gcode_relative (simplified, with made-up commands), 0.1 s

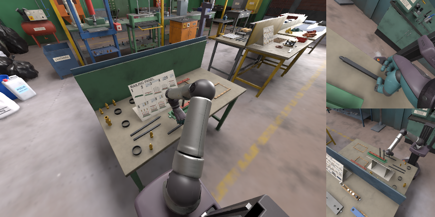R 424 -294 44, 0 0 -100, -99 -10 0, 10, tips 17 28 105, 18 63 106, 6 43 73, -10 40 65, -22 39 59. Base. Head -31 45. Camera 12 110 753, 61 -36 -71, -52 -86 0

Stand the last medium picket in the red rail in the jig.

M100 (thumb) -0.7 -3.3 2.5
M100 (index) -1.7 5.5 2.3
M100 (middle) 0.0 0.0 2.1
M100 (ring) 0.0 -0.1 1.7
M100 (little) 0.1 0.0 1.7
